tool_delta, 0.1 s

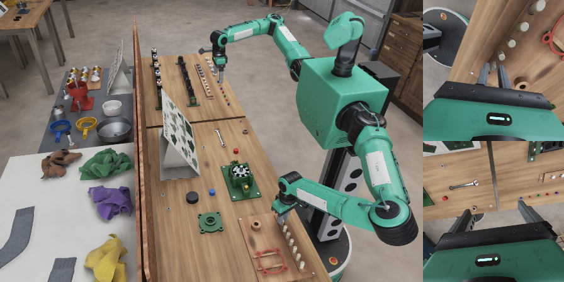R 42 789 1566, 0 100 0, -22 0 98, 110. L 294 1034 800, 0 100 0, -83 0 -56, 22. Base. Camera 1083, 0 62 78, 100 -1 0

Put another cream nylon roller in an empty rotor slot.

R500500500500500500500 L500500500500500500478
